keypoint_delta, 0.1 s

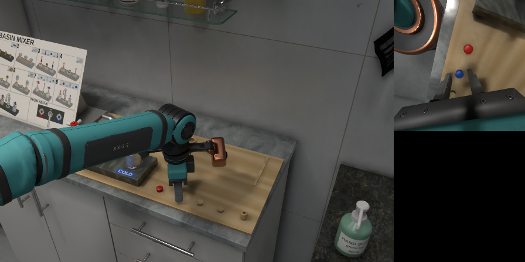R -59 749 761, 0 100 0, -9 0 100, 36. Base. Camera 779, -1 58 81, 100 1 0

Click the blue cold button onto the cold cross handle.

R500507500 B500500500
